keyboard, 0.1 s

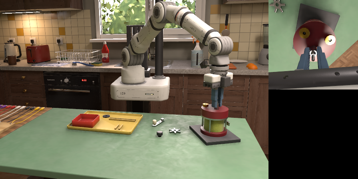R 317 300 949, 0 100 0, 87 0 50, 15. Base. Camera 438, -1 24 97, 100 2 0

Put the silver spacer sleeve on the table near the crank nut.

> r4 x15
